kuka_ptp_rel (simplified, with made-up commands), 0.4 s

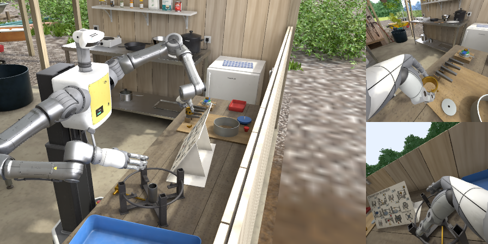R joints -36 73 27 122 -61 31 -157, 430 -357 251, 20 84 -50, 97 -23 0, 104, tips 9 -10 133, 25 112 135, 7 113 135, -11 113 131. L joints 105 56 -119 102 -84 99 29, 520 343 171, 31 39 -87, 79 -61 0, 30, tips 13 -18 134, 17 -78 135, 7 -49 68, -11 -46 60. Torso joints 731. Base. Camera 845 -1328 933, -19 87 -45, 97 22 3

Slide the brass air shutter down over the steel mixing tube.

R: PTP_REL {A1 -0.12, A2 0.24, A3 0.05, A4 0.23, A5 -0.18, A6 -0.27, A7 0.33}
L: PTP_REL {A1 -0.04, A2 0.20, A3 -0.05, A4 0.05, A5 -0.12, A6 -0.11, A7 -0.12}
L: GRIP(14.4)
SET_base({forward -13.7, left -111.1, turn_left -0.12})
